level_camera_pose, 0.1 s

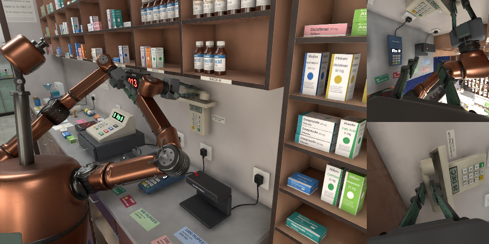R 47 261 1204, 76 25 59, -20 97 -16, 17. L -228 284 1161, 64 65 -42, 22 -67 -70, 58. Camera 737, -1 33 94, 100 4 0
R512565551576525559480597484017 L443571540564565458522433430058

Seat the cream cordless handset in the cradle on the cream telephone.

R516567554576529559477596482000 L443571540564565458522433429058
